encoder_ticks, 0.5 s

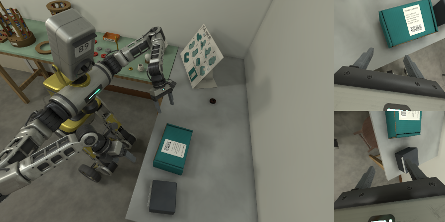R joints 124 64 -102 129 -87 73 -41, 408 -186 184, 45 20 -87, 83 25 49, 80. L joints 128 54 -109 124 -85 68 50, 426 158 177, 43 -19 -89, -35 -94 3, 80. Torso joints 278. Base. Camera 656 -396 907, -23 57 -79, 89 45 7
3460,2771,885,3517,1063,2876,1585,80,3500,2666,805,3463,1077,2825,2616,80,278,0,0,2048

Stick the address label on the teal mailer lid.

3460,2770,885,3517,1063,2877,1587,80,3526,2760,814,3517,1078,2850,2584,80,278,0,0,2048
